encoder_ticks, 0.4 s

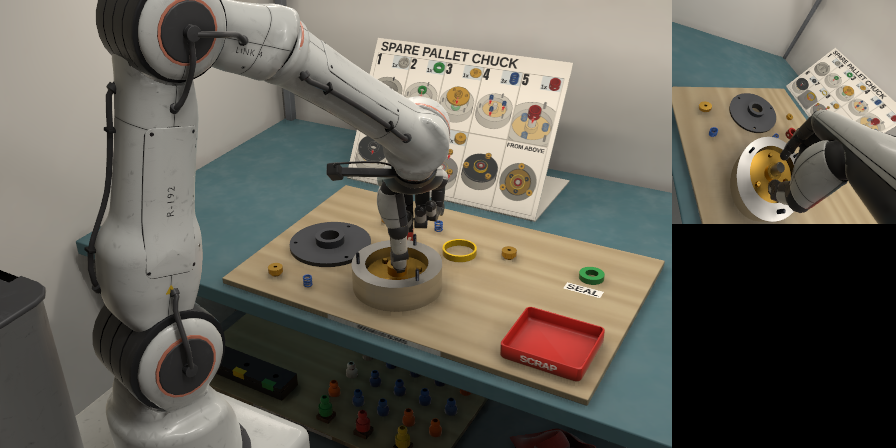R joints 18 5 124 40 42 -99, 554 -36 83, 0 0 -100, 85 53 0, 24, tips 21 35 176, 21 98 178, 9 62 105, -14 57 94, -30 55 84. Torso joints 481. Base. Camera -450 -595 776, 72 49 -49, 53 -85 -6
2251,2099,3464,2503,2530,924,24,21,35,176,21,98,178,9,62,105,-14,57,94,-30,55,84,481,0,0,2048

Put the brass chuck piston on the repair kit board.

2249,2103,3466,2510,2524,919,24,21,34,177,21,98,178,9,62,106,-14,57,94,-30,55,84,481,0,0,2048
